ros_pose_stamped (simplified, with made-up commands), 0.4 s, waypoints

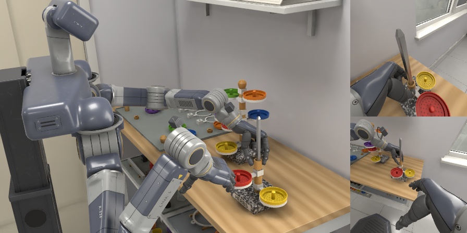R 322 -292 1072, -13 48 -87, 99 12 -8, 96, tips 15 -12 123, 21 106 124, 4 106 125, -13 107 122, -28 104 102. L 569 -120 1001, -12 -45 -88, -97 25 0, 14, tips 15 -26 124, 15 -65 126, 6 -45 63, -10 -43 57, -22 -42 51. Base. Camera 8 -1142 1631, 26 89 -37, 95 -31 -7
right_pose: {position: {x: 0.3217, y: -0.2922, z: 1.0718}, orientation: {x: -0.649, y: -0.716, z: -0.137, w: 0.216}}
right_gripper: {position: 0.0960}
right_thumb: {thumb_x: 0.0150, thumb_y: -0.0121, thumb_z: 0.1231}
right_index: {index_x: 0.0211, index_y: 0.1057, index_z: 0.1242}
right_middle: {middle_x: 0.0040, middle_y: 0.1063, middle_z: 0.1253}
right_ring: {ring_x: -0.0125, ring_y: 0.1067, ring_z: 0.1216}
right_little: {little_x: -0.0282, little_y: 0.1044, little_z: 0.1022}
left_pose: {position: {x: 0.5695, y: -0.1201, z: 1.0005}, orientation: {x: 0.595, y: -0.767, z: 0.148, w: 0.191}}
left_gripper: {position: 0.0137}
left_thumb: {thumb_x: 0.0146, thumb_y: -0.0265, thumb_z: 0.1245}
left_index: {index_x: 0.0154, index_y: -0.0653, index_z: 0.1262}
left_middle: {middle_x: 0.0062, middle_y: -0.0450, middle_z: 0.0627}
left_ring: {ring_x: -0.0105, ring_y: -0.0426, ring_z: 0.0566}
left_little: {little_x: -0.0220, little_y: -0.0417, little_z: 0.0512}
base: {forward: 0.0000, left: 0.0000, turn_left: 0.000}

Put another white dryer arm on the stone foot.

right_pose: {position: {x: 0.3219, y: -0.2916, z: 1.0719}, orientation: {x: -0.649, y: -0.717, z: -0.136, w: 0.215}}
right_thumb: {thumb_x: 0.0149, thumb_y: -0.0120, thumb_z: 0.1231}
left_pose: {position: {x: 0.5544, y: -0.0466, z: 1.0156}, orientation: {x: 0.635, y: -0.732, z: 0.161, w: 0.187}}
left_gripper: {position: 0.0219}
left_thumb: {thumb_x: 0.0145, thumb_y: -0.0209, thumb_z: 0.1245}
left_index: {index_x: 0.0145, index_y: -0.0732, index_z: 0.1252}
left_middle: {middle_x: 0.0062, middle_y: -0.0433, middle_z: 0.0692}
left_ring: {ring_x: -0.0105, ring_y: -0.0406, ring_z: 0.0626}
left_little: {little_x: -0.0209, little_y: -0.0394, little_z: 0.0559}
base: {forward: 0.0000, left: 0.0004, turn_left: 0.000}
